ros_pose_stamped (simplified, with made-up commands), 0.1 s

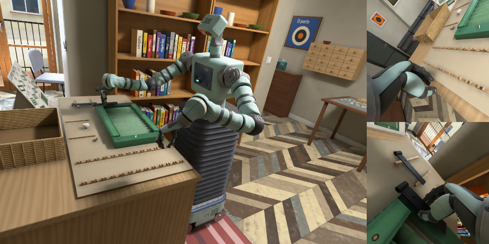R 589 -353 66, -2 0 -100, 2 -100 0, 21, tips 13 22 104, 20 55 105, 5 55 105. L 521 401 163, -1 0 -100, -94 34 1, 12, tips 12 -27 104, 20 -51 105, 6 -52 105. Base. Camera 888 1046 600, -51 -76 -40, -86 50 13
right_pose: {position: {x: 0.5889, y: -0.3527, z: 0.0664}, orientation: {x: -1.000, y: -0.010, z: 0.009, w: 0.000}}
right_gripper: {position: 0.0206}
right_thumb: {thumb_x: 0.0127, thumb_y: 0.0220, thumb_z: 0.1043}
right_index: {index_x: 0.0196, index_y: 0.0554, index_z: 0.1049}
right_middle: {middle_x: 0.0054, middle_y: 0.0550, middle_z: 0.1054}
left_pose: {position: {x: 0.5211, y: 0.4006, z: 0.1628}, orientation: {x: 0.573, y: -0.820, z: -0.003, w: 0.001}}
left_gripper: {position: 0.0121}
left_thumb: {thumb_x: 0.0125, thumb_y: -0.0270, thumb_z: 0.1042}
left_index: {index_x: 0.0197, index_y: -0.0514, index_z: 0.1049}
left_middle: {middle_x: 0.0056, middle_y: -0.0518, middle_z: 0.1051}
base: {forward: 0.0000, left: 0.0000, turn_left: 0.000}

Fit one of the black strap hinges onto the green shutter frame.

right_pose: {position: {x: 0.5888, y: -0.3518, z: 0.0640}, orientation: {x: -1.000, y: -0.014, z: 0.018, w: 0.001}}
right_gripper: {position: 0.0060}
right_thumb: {thumb_x: 0.0142, thumb_y: 0.0406, thumb_z: 0.0984}
right_index: {index_x: 0.0185, index_y: 0.0467, index_z: 0.1023}
right_middle: {middle_x: 0.0048, middle_y: 0.0444, middle_z: 0.1013}
left_pose: {position: {x: 0.5210, y: 0.4007, z: 0.1628}, orientation: {x: 0.573, y: -0.820, z: -0.003, w: 0.001}}
left_gripper: {position: 0.0116}
left_thumb: {thumb_x: 0.0126, thumb_y: -0.0273, thumb_z: 0.1042}
left_index: {index_x: 0.0198, index_y: -0.0515, index_z: 0.1049}
left_middle: {middle_x: 0.0055, middle_y: -0.0518, middle_z: 0.1052}
